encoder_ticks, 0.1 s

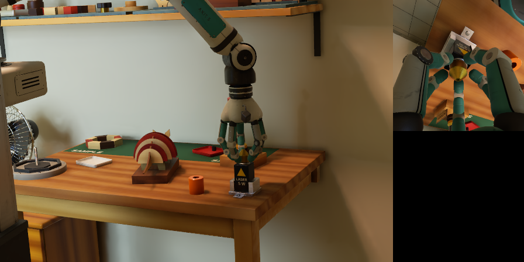R joints 56 59 80 0 41 -111, 407 -511 101, 0 0 -100, 58 82 0, 37, tips 0 -27 146, 25 -8 146, 15 21 146, -15 22 146, -25 -8 147. Torso joints 869. Base. Camera -1181 -877 510, 94 29 -20, 28 -96 -6
2683,2718,2963,2049,2509,788,37,0,-27,146,25,-8,146,15,21,146,-15,22,146,-25,-8,147,869,0,0,2048

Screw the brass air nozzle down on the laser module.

2683,2720,2959,2050,2512,492,37,0,-26,146,25,-8,146,15,21,146,-16,22,146,-25,-8,147,869,0,0,2048
